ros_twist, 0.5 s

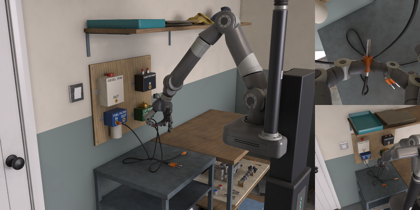R 609 108 1021, 41 10 -91, -30 -93 -23, 7, tips 0 -16 157, 30 94 176, 0 15 160, -30 95 177. Camera -529 1396 1600, 63 -73 -26, -76 -65 -1

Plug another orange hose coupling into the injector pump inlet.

twist: {linear: {x: 0.081, y: 0.147, z: 0.033}, angular: {x: 0.17, y: -0.02, z: 0.69}}
gripper: {position: 0.000}
thumb: {thumb_x: 0.000, thumb_y: 0.000, thumb_z: 0.000}
index: {index_x: 0.000, index_y: 0.000, index_z: 0.000}
middle: {middle_x: 0.000, middle_y: 0.000, middle_z: 0.000}
ring: {ring_x: 0.000, ring_y: 0.000, ring_z: 0.000}
